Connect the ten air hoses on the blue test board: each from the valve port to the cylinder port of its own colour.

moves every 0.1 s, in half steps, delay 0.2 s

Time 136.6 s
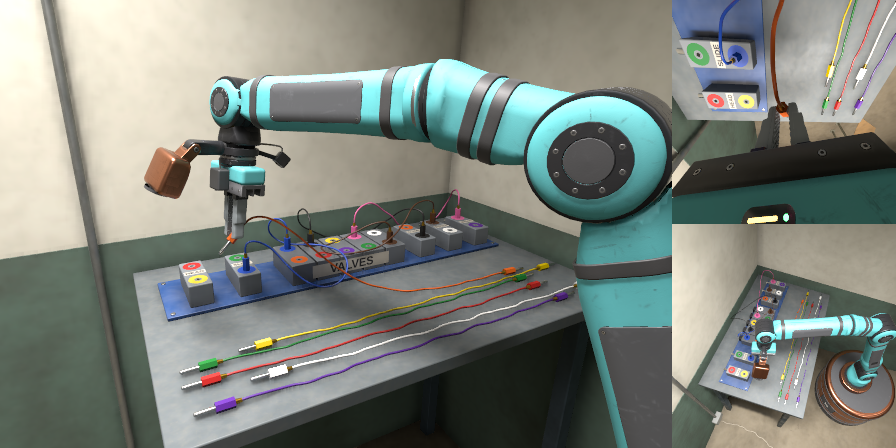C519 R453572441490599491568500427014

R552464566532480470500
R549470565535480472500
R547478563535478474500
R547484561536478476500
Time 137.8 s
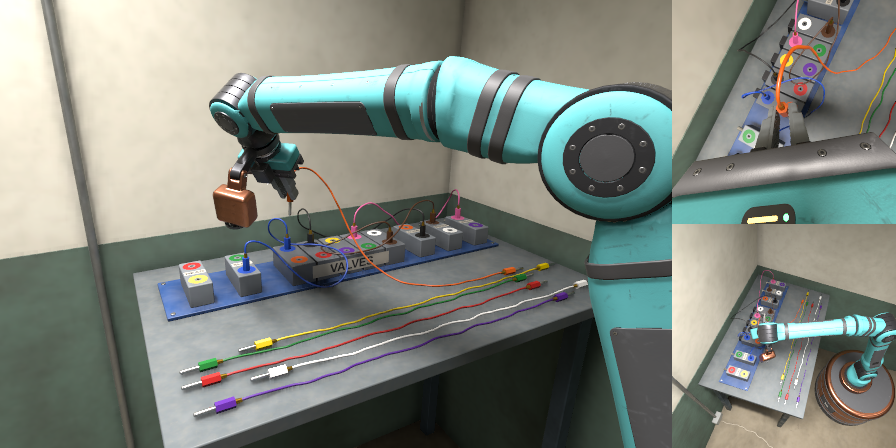C519 R476562475526579555591499458014

R508578508
R504578501502498500500
R504572499
R504556499
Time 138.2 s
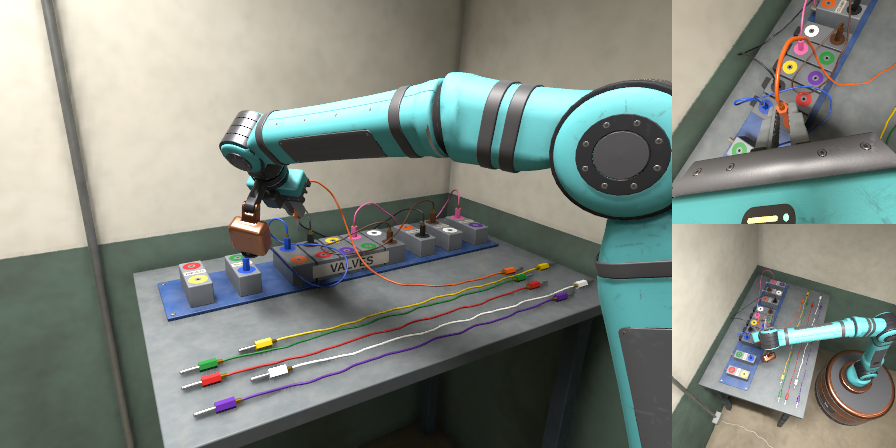C519 R479574479526573563592500462014

R504538499
R502520500
hold
hold
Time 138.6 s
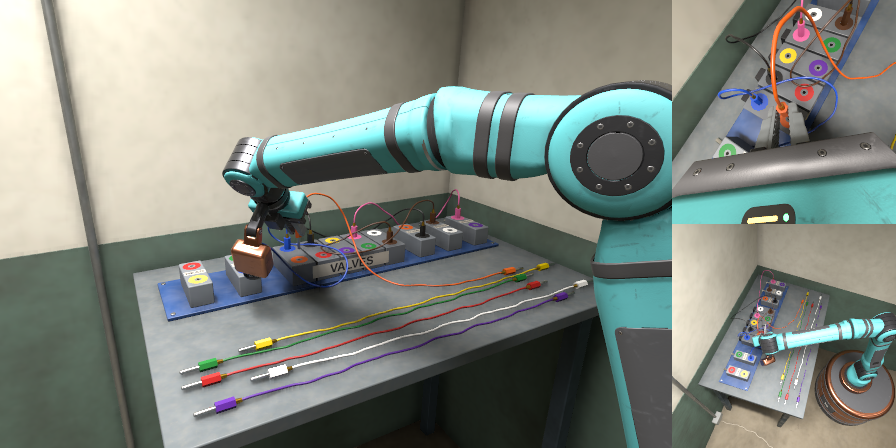C519 R479583479526573563592500462014

hold
R504504499
R504510499502500500500
R503520497502500502500
R502524498
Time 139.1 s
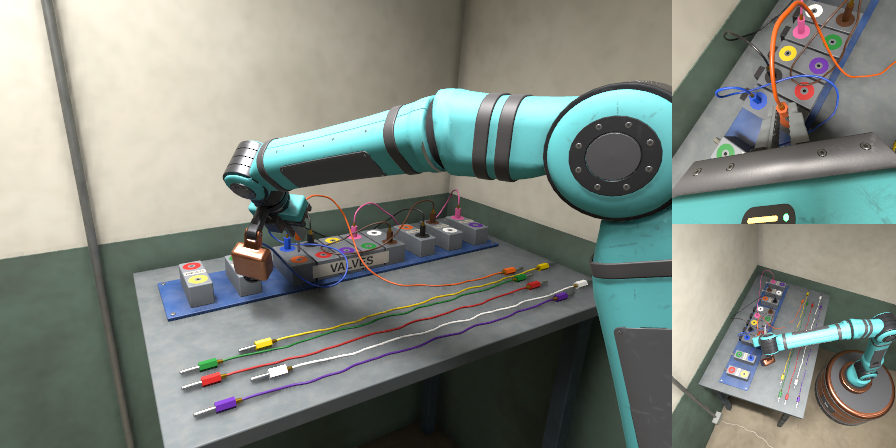C519 R479585479526573563592500462014

R502526498
R502524500
R502524500
R502524500
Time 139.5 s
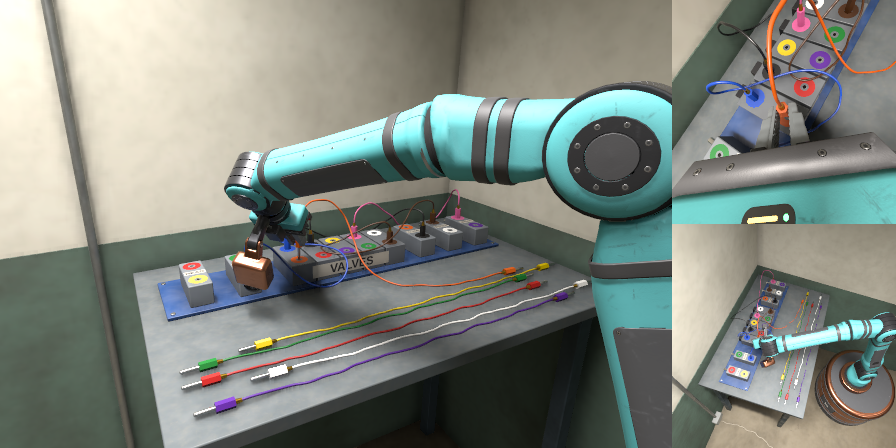C519 R479589479526573564592501462014

R502528500
R502530500
R502536500
R502534502496500501500
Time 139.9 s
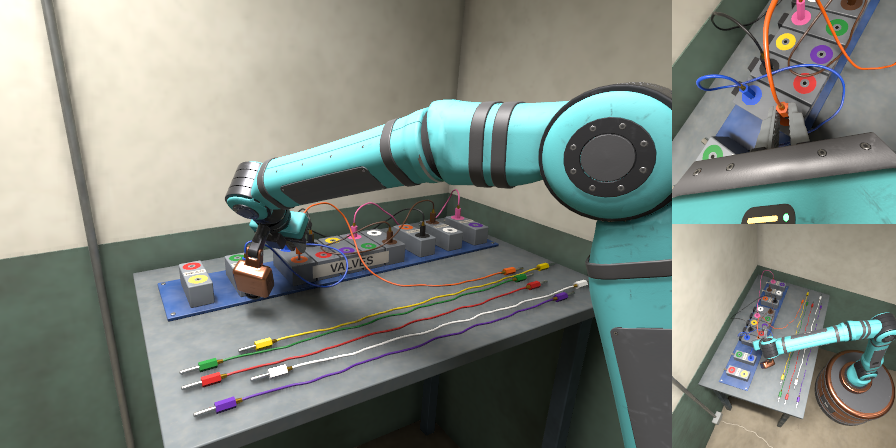C519 R479593479526572564592501462014

R502540502492500502500
R502542502
R504532501495500503500
R504534501
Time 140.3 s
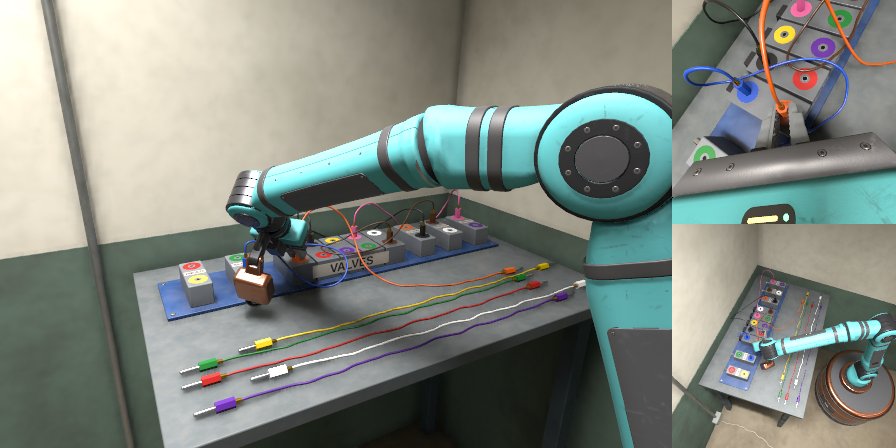C519 R479596479526572564592500462014

hold
R504534501492500502500
hold
hold
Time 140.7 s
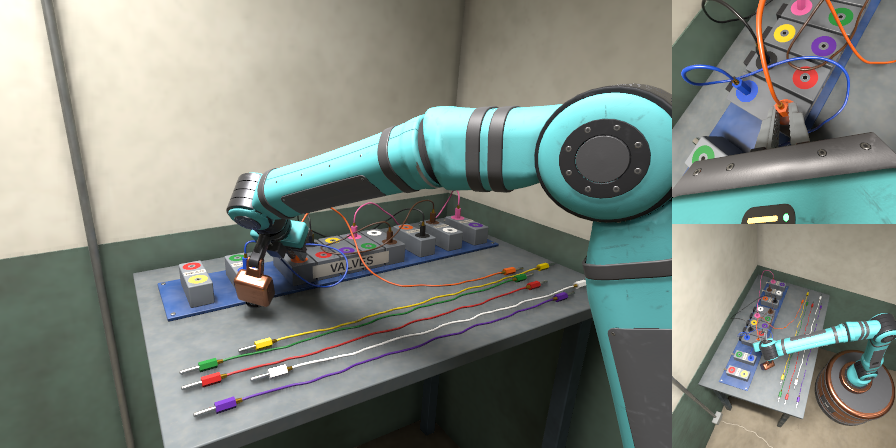C519 R479597479526572565592501462015

hold
R502512500494500501500
R502498500498500500500
R502494500
R504494499500500500510
hold
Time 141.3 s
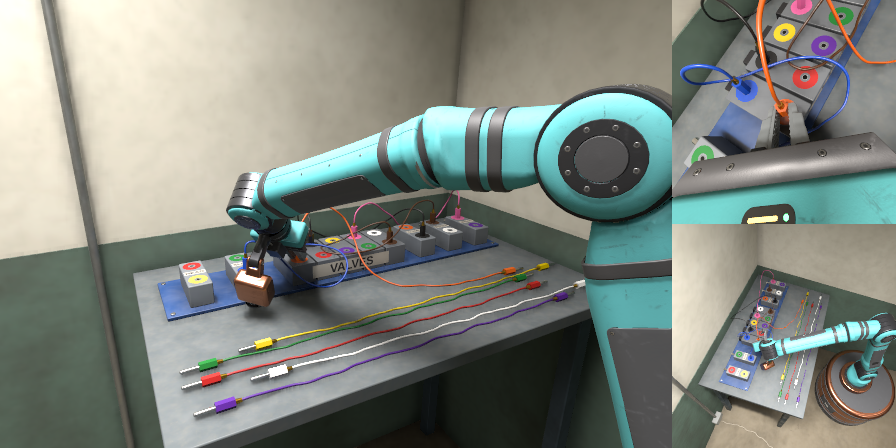C519 R479597479526572564592501462014

hold
hold
R502494498
R501482494
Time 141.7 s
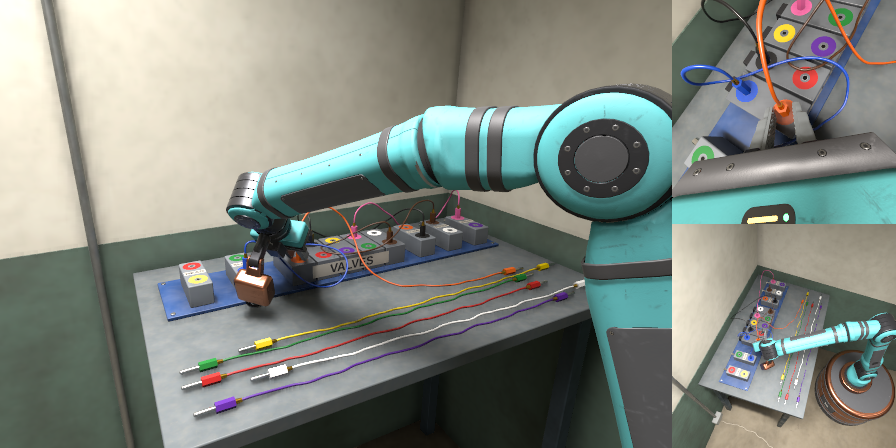C519 R479597479526572564592501462024

R498464490500502502500
R496440482501508506500
R493422477502516510500
R494412475506528519500
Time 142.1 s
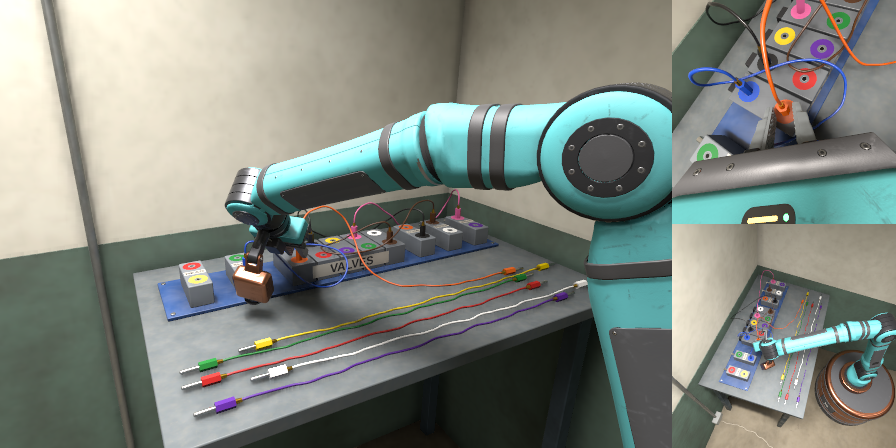C519 R479594478526572564592501462024

R505412476511544528500
R531428485517562541500
R562446494521576549500
R602474508529588555500
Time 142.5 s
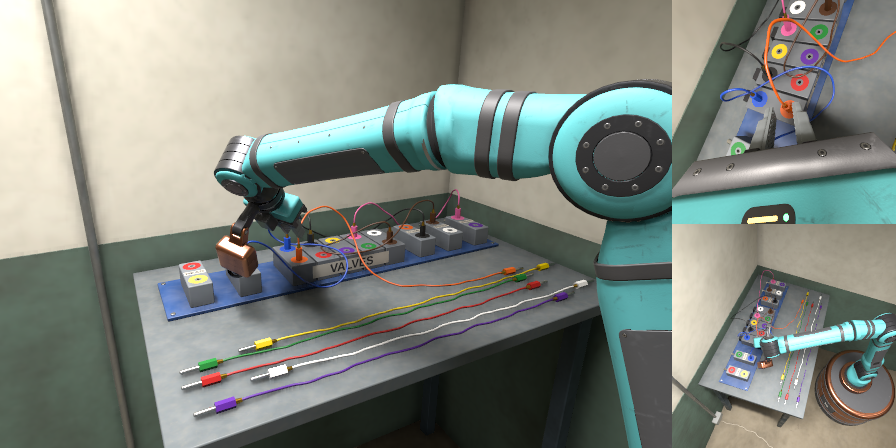C519 R478580474529573562583514445024

R635494517536594558500
R657512522539600557500
R665518524543602556500
R670522525545602555500
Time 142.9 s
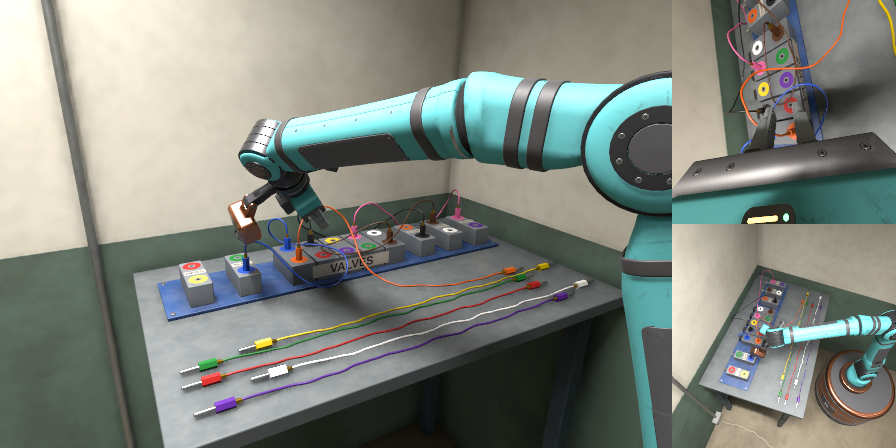C519 R495576475536573558536546419024

R672522525549602553500
R672522525551600552500
R670522525552600550500
R669522523554598547500
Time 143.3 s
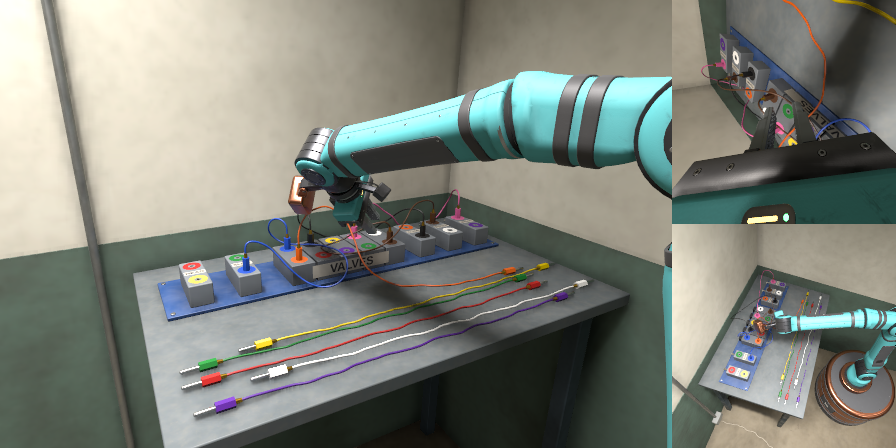C519 R524580480546572552469568433024

R671522523553598545500
R671522521555598543500
R671522521557598543500
R668522519560598540500
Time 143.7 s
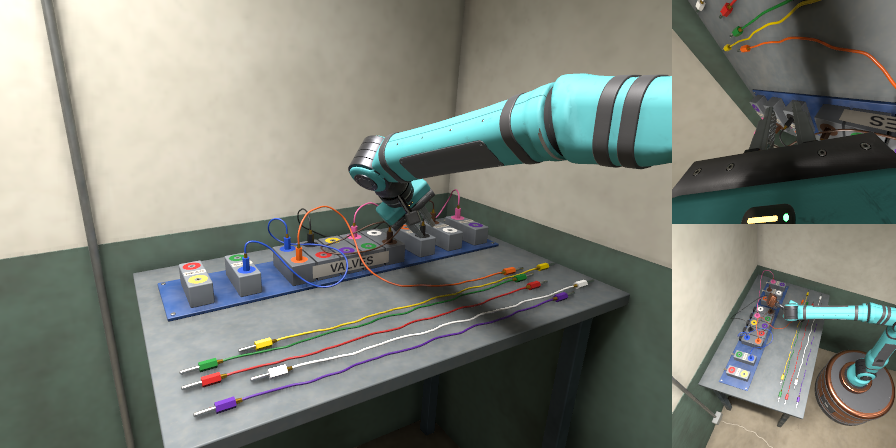C519 R553584484553572545424564488024

R664524516559594536500
R647530516558588530500
R626538513555580525500
R595546511550570520500
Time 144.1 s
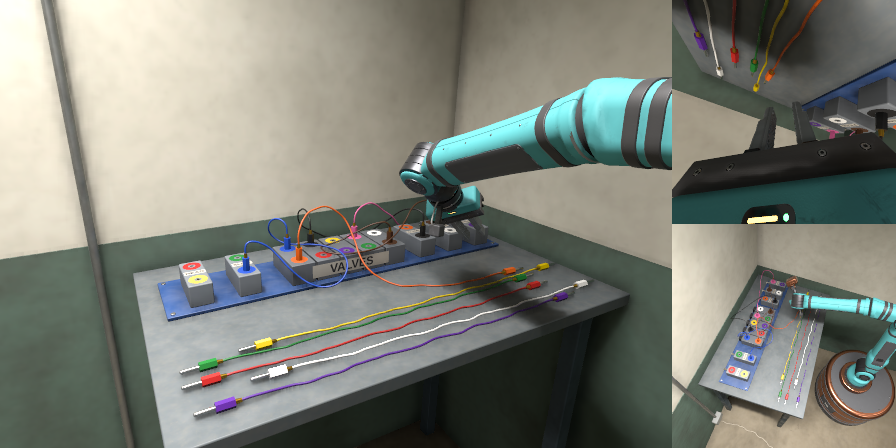C519 R581588488559572537423537553024

R568552509540556514500
R541548507531542509500
R523540503522530505500
R510526500515518503500
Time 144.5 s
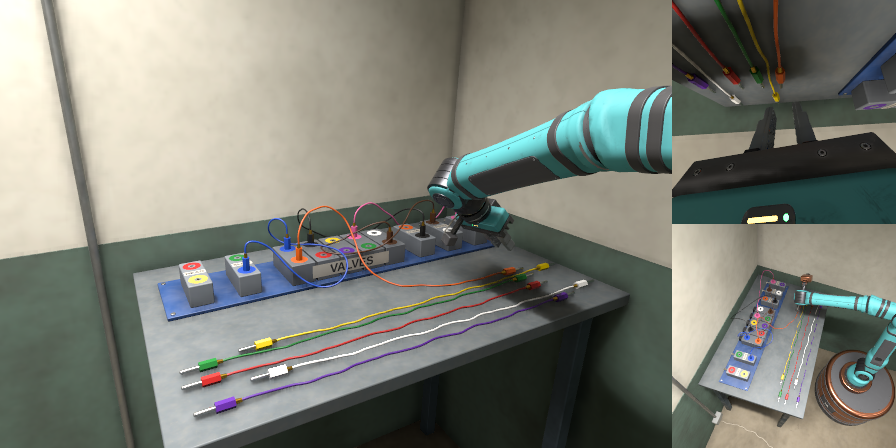C519 R598596490565570531449509586024

R506516499508510500500
hold
hold
hold
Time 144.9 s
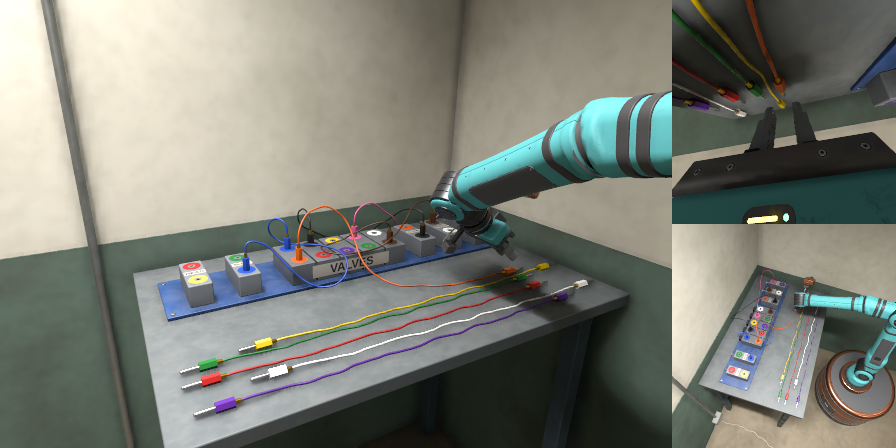C519 R600601491567568530459500591024

hold
hold
hold
R497498497
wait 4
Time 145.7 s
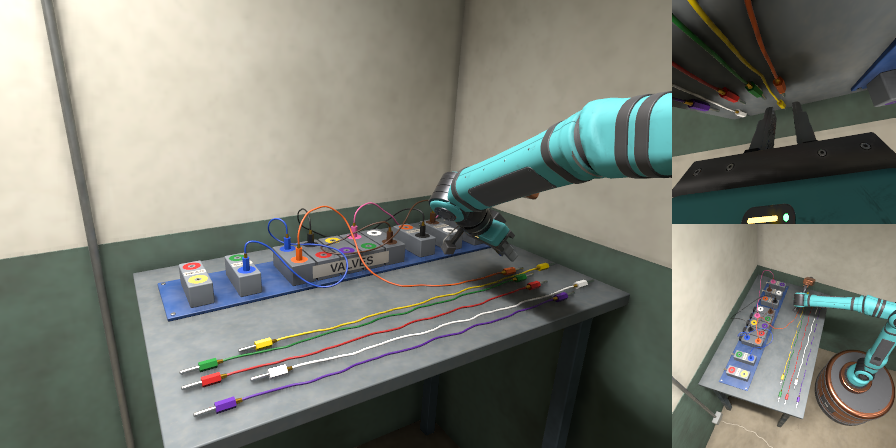C519 R600601491567568530459500591024

R502506500
R504516501
R509528502
R509536504
R509534502
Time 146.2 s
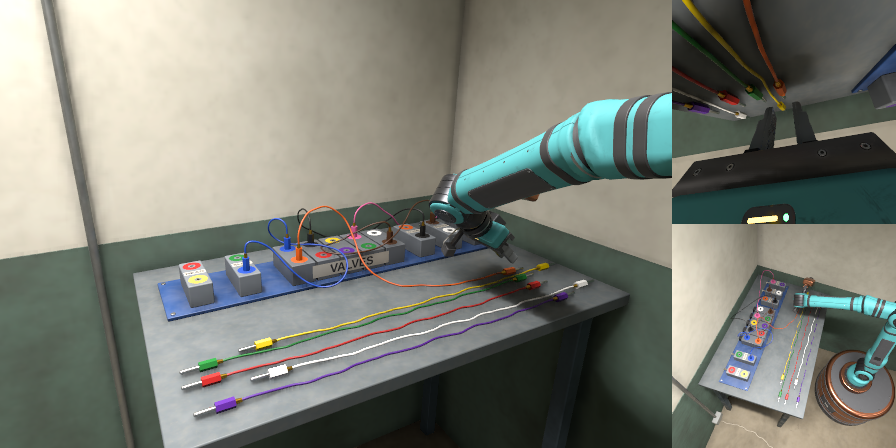C519 R600603491567568530459500591024

R504530501
R502518500
hold
R500502498
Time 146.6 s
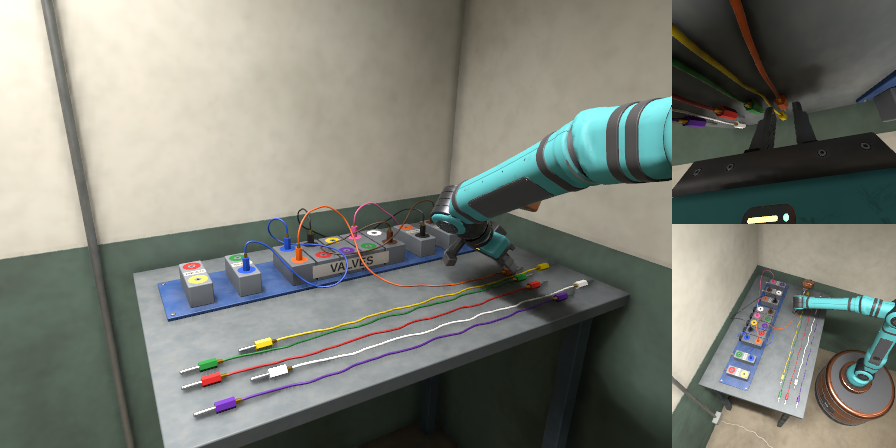C519 R601609492567568530459500591024

hold
R500498500
R499498504
R497502507
R495504507
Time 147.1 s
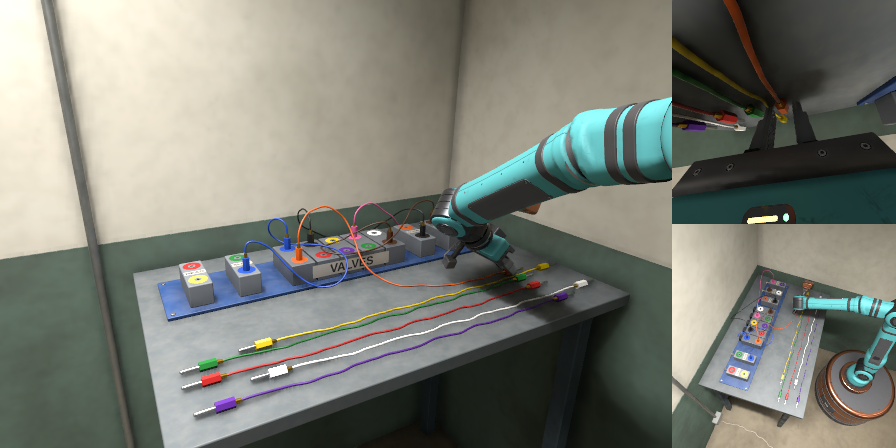C519 R601610492567568530459500591024

R497504505
R497504503
hold
hold
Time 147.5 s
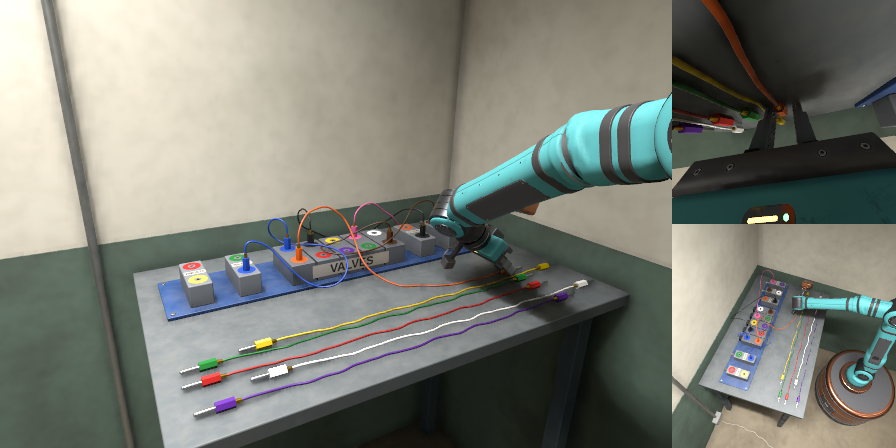C519 R601611493567568530459500591024

hold
R500500498500500502476
hold
hold
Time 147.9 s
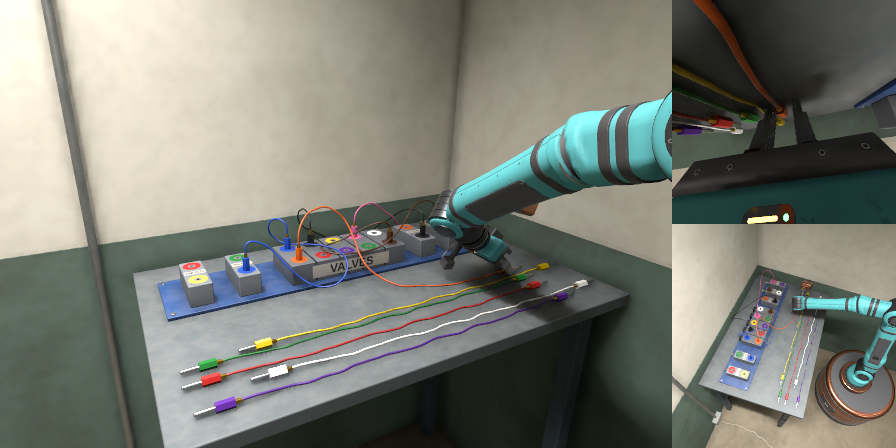C519 R601612493567568530459500591024

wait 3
R499490496498502502500
R495480495497504507500
R488458494494510512500
R484440493494516518500
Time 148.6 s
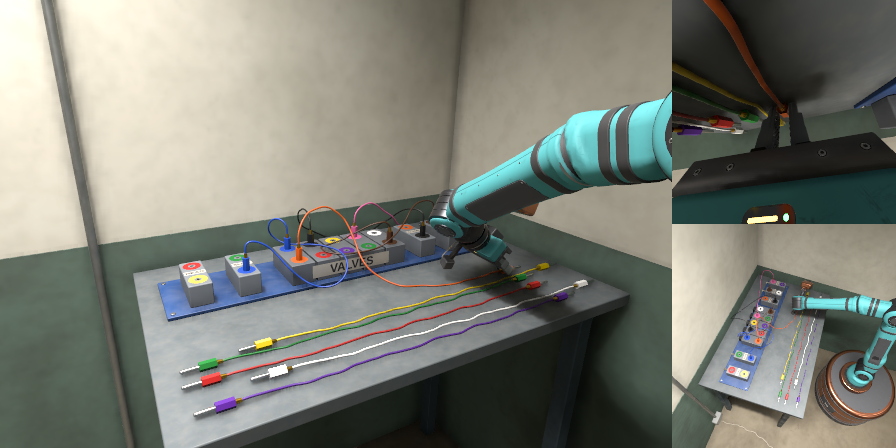C519 R601611493567569529460500592014

R479426499491522525500
R478420501490526529500
R477424509491528533500
R478430513491530533500
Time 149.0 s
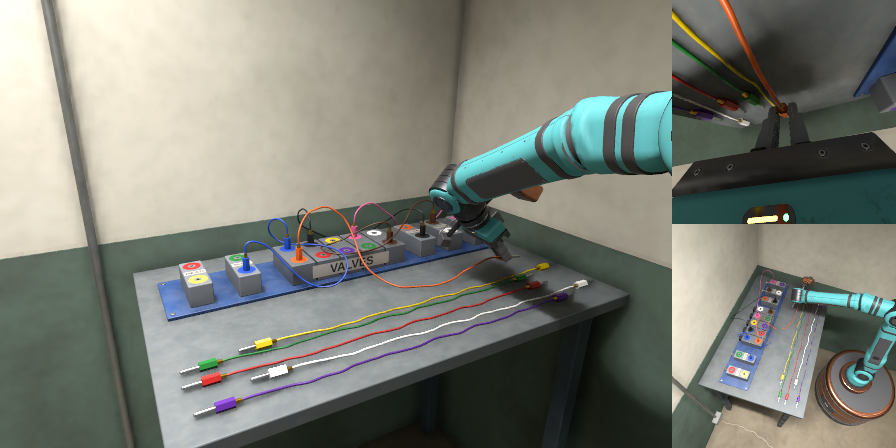C519 R598601493561577520469500595014

R480438519493530534500
R480442521493530534500
R481444523498530535500
R482444522498532535500
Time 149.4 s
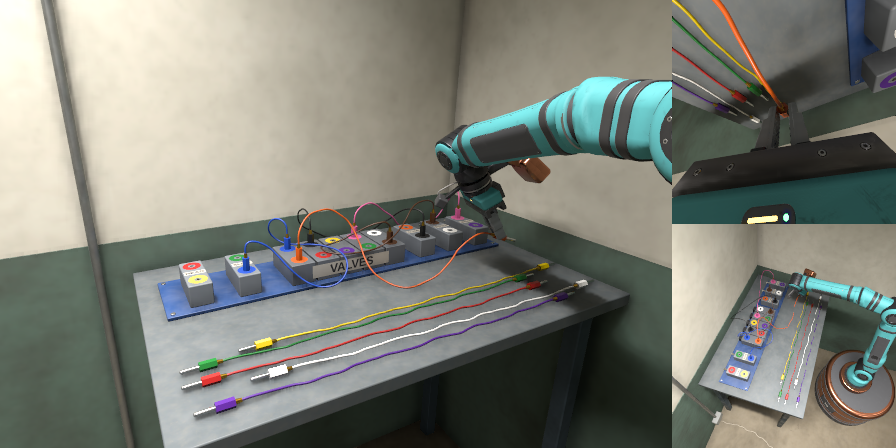C519 R594590496546588507486500599014

R482444522500530537500
R482444522502530536500
R481444523504530536500
R480442521506530536500
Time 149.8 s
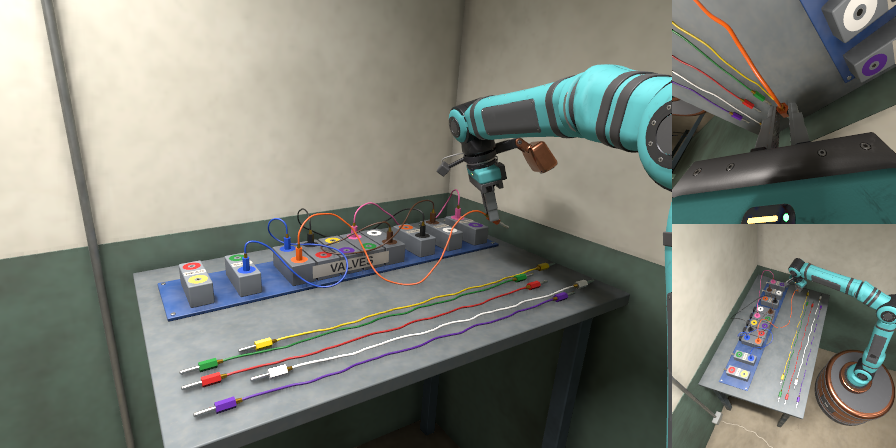C519 R591581500527596499504500600014

R481444523506530536500
R481446527508530535500
R483450533510530535500
R484454536511530532500
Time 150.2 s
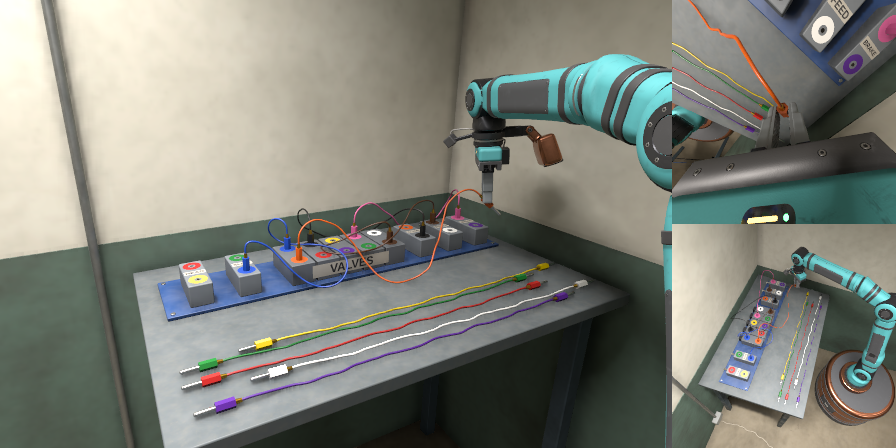C519 R588571504506600499522500597014

R487458544513530532500
R489462552514530534500
R491464559516530533500
R495468567518530533500
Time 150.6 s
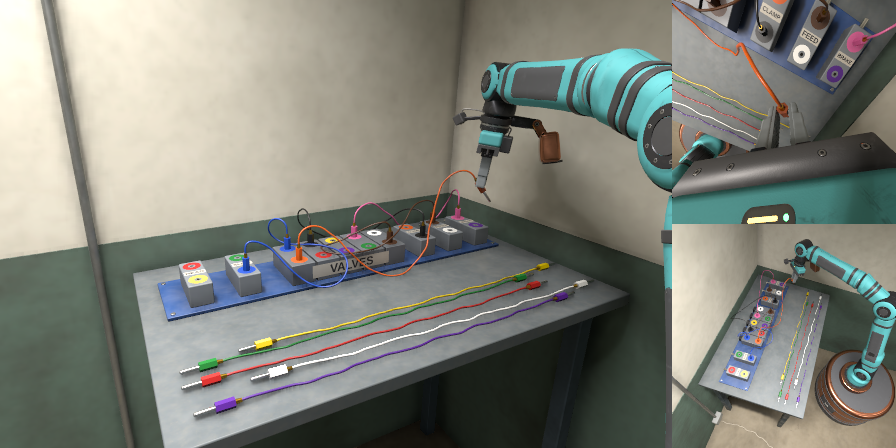C519 R585564511487599506540500592014

R493470571519530531500
R496474573521530530500
R496474575523530528500
R496472575525530527500
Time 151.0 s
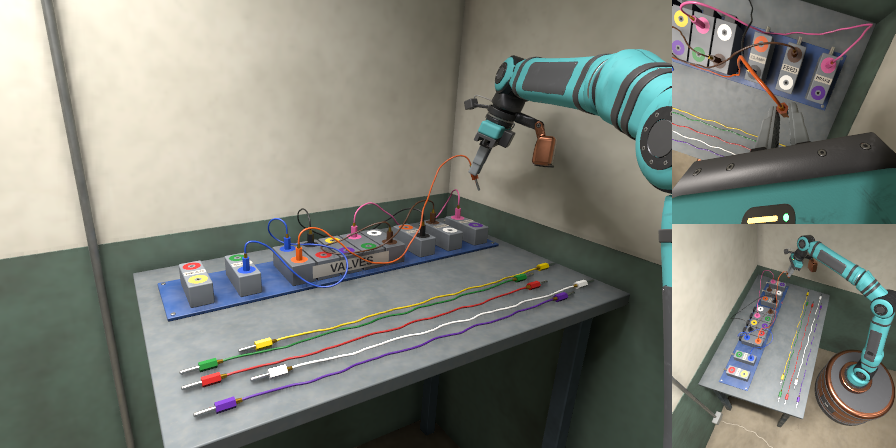C519 R584559523470593519556501583014

R492472576525530527500
R483474578526530525500
R461478581523528521500
R438482580522524518500
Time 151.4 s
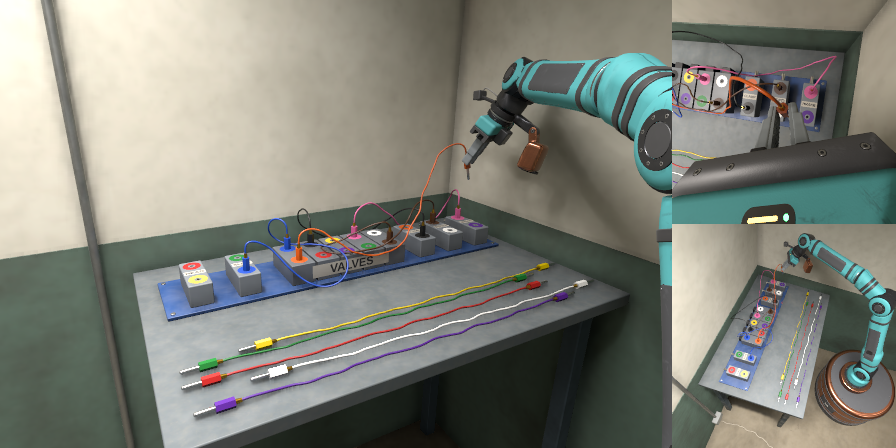C519 R583555537460584538569501572014

R413488569515516513500
R397494554512510508500
R383500526
R378508503
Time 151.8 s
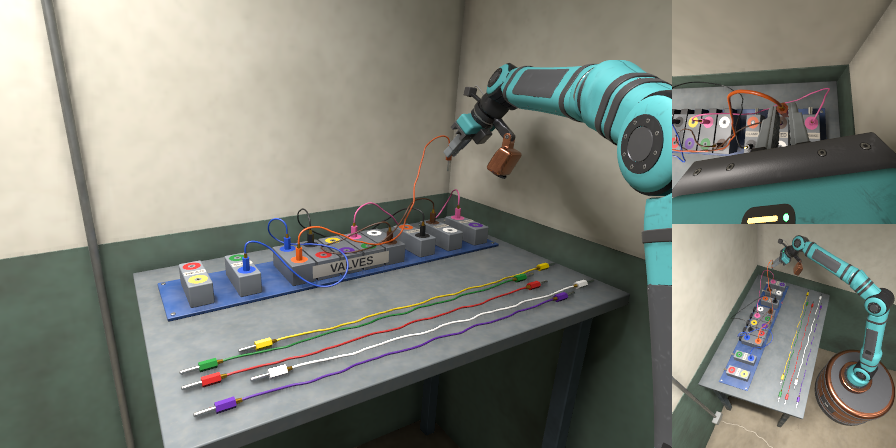C519 R573552550458575552578501562014

R382510467
R390514441
R401520416
R413522405
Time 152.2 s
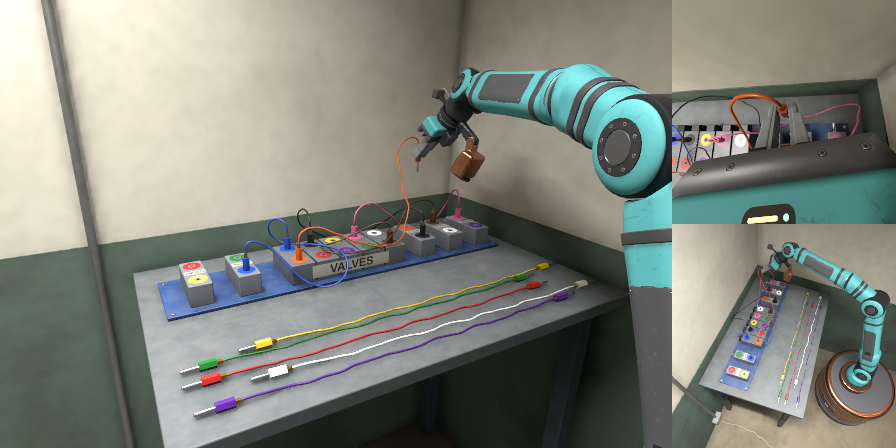C519 R555554552459573554579500561014

R429524405
R446522414
R467520436
R480514457
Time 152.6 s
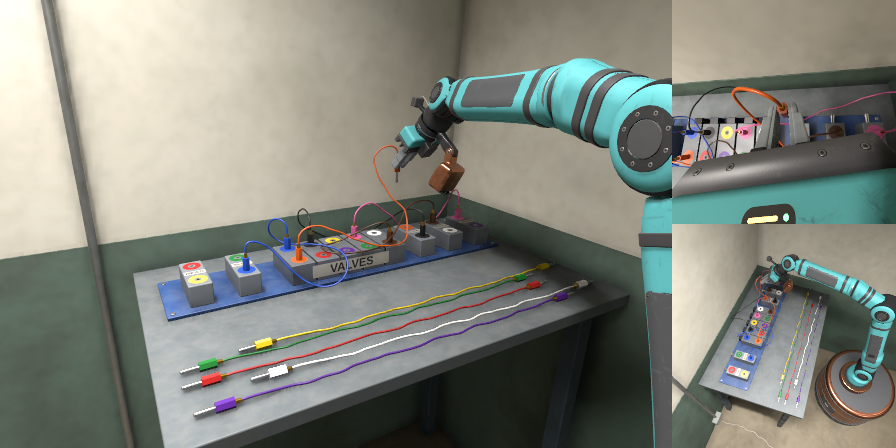C519 R538559535458573554579500561014

R493508479
hold
hold
R499496496
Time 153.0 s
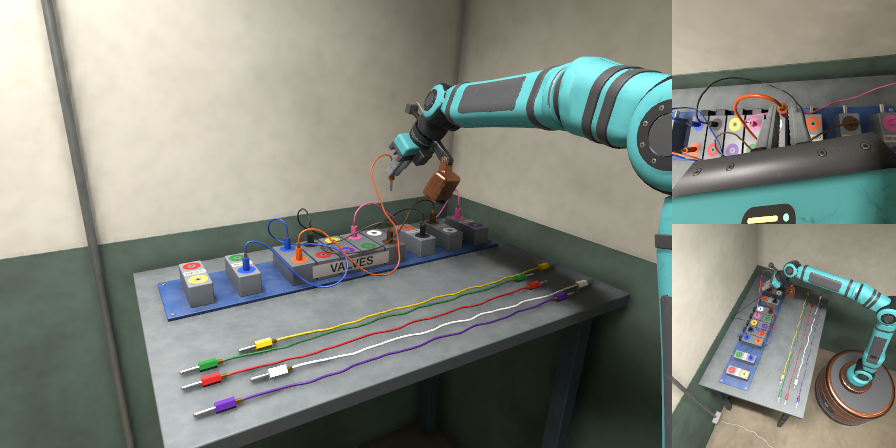C519 R534561528458573554579500561014

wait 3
R509498502
R520498508500500502500
R541498519
R557504526
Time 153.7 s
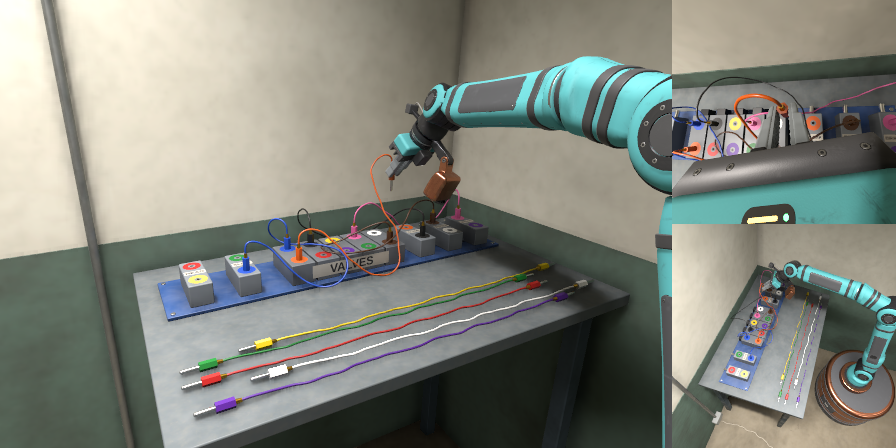C519 R535561528458573554579500561014

R560520528500500502500
R548538520
R527556512500502502500
R511564504
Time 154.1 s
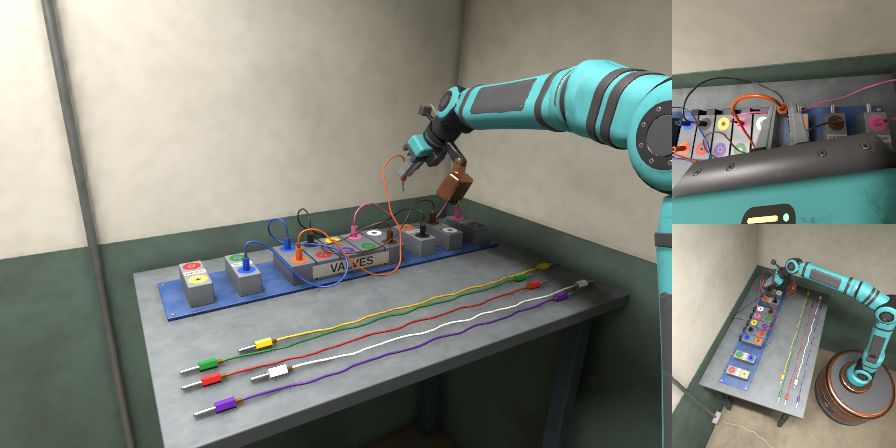C519 R544564533457573554579501561014

R502572500
R499570496
R499570496
R499566496
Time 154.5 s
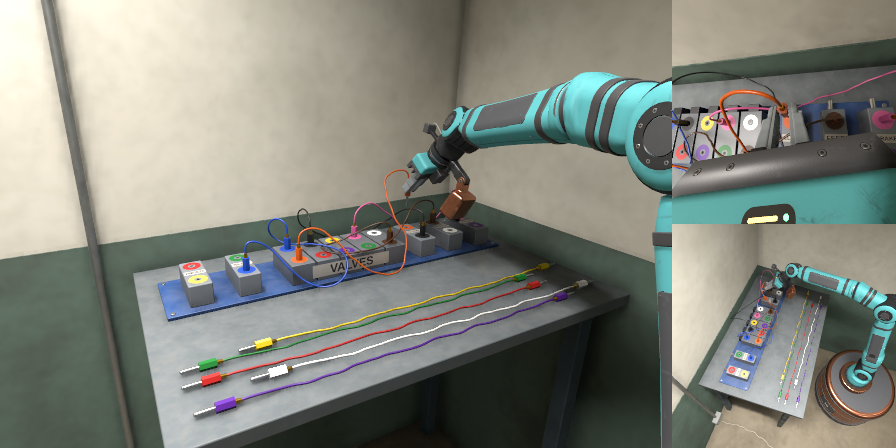C519 R546575534457572554579502561014

R502554498
R502542498
R502530498
R499528496
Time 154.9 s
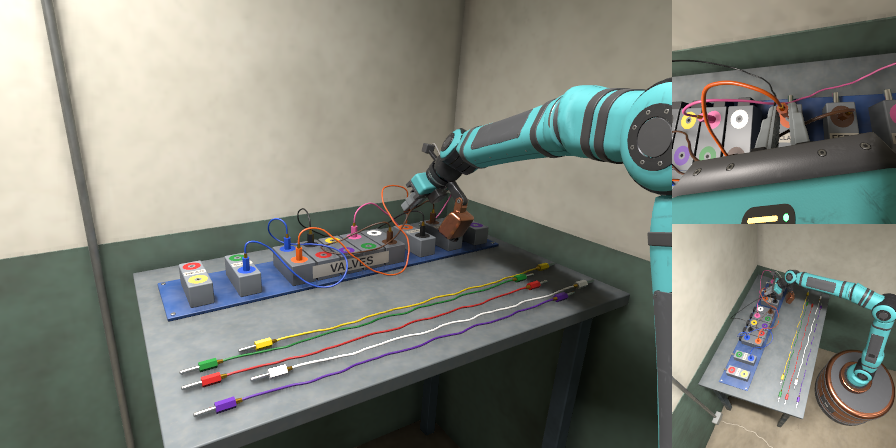C519 R546586534457572554580502561014

R499528496
R500530498
R500534498
R498542500495500497500
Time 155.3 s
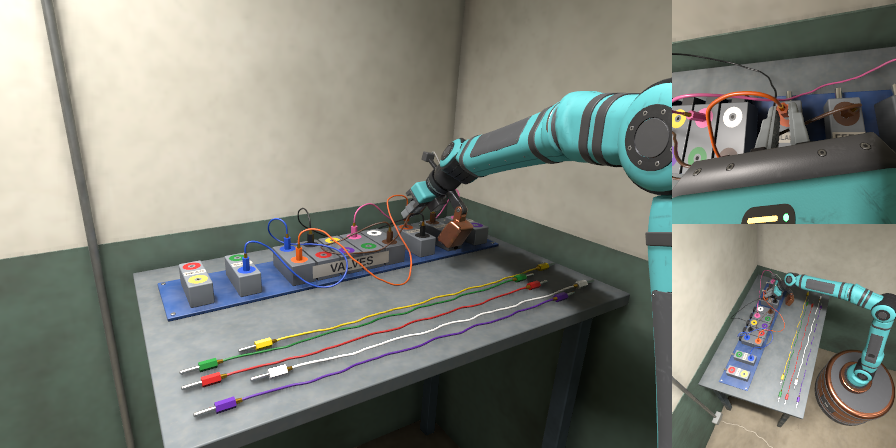C519 R546591534457572555580502561014

R496540501
R496546501493500495500
R496550501490498494500
R496550501
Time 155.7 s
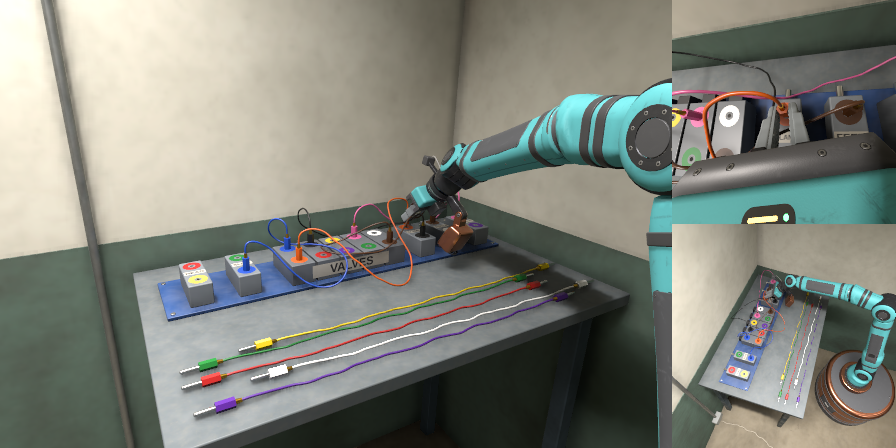C519 R546593534457571556580501560015

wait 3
R498514498496500499500
R500498498498500500500
R500494498
R500494498498500500510
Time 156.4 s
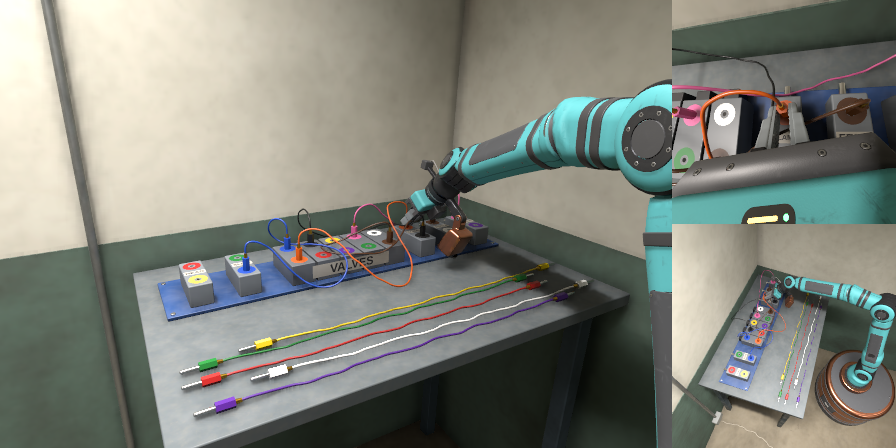C519 R546596534457572554579501561014

hold
hold
hold
R499494496
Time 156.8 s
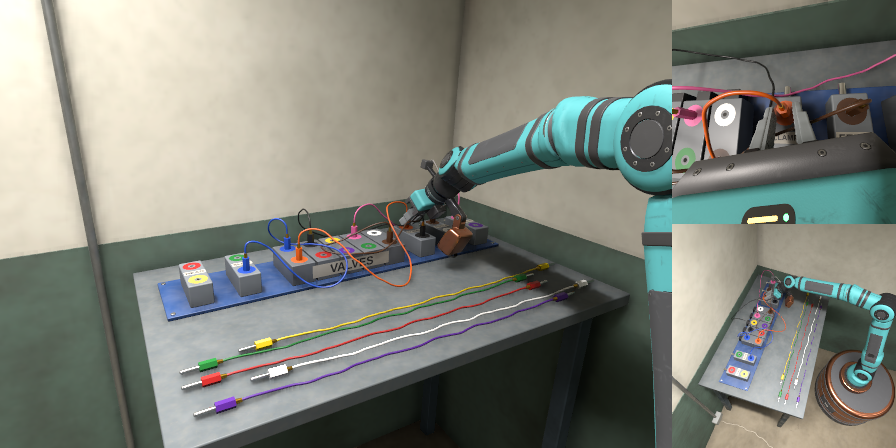C519 R546596534457573554579501561024

R503480493
R506462488502500498500
R514434480501496494500
R522412472499492486500
